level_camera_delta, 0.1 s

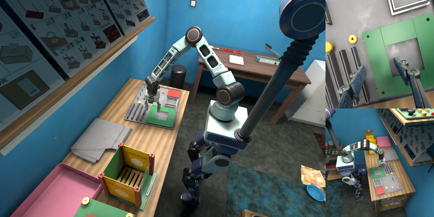R -16 861 910, 4 98 19, 98 0 -21, 72. Base. Camera 928, 5 68 73, 100 -7 0

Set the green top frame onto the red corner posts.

R500507499 B500500500
